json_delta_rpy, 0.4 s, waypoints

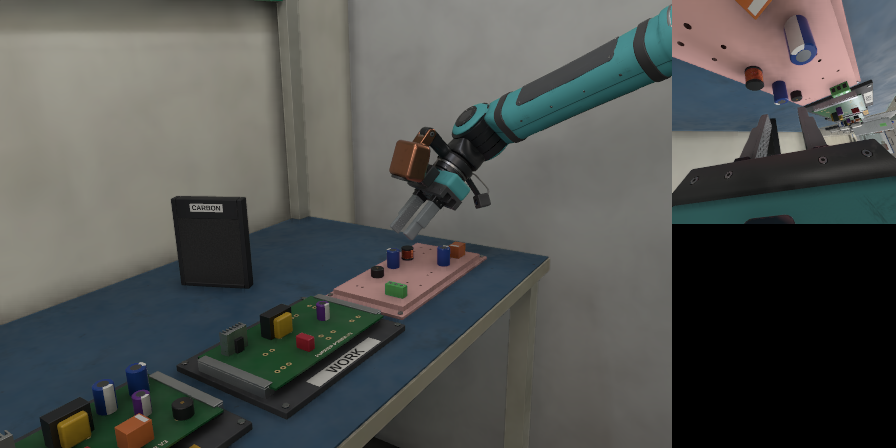R 688 -177 84, 51 51 -69, -71 71 0, 39. Camera 420 795 391, 36 -89 -28, -93 -37 -4

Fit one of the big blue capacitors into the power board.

{"arm": {"position": {"x": 14.8, "y": 13.9, "z": -30.9}, "rotation": {"roll": -0.3, "pitch": 0.1, "yaw": -0.8}}}
